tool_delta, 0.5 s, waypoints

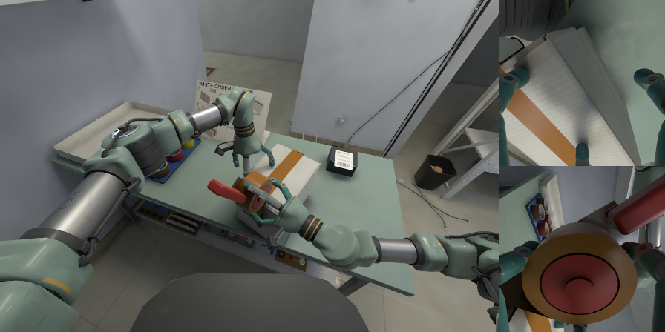R 15 437 322, -78 0 63, 34 -84 42, 99, tips 0 -59 146, 48 28 147, -51 26 147. L 10 501 462, 15 98 -12, -77 20 61, 130, tips 0 73 147, 63 -37 147, -64 -36 146. Base. Head 0 46. Camera 710, 0 72 69, 100 0 0

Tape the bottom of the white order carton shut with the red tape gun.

R537510497505502500485t500539493i459470486m548478486 L501503510497499501485i497509502m506500502 B500500500 E501500
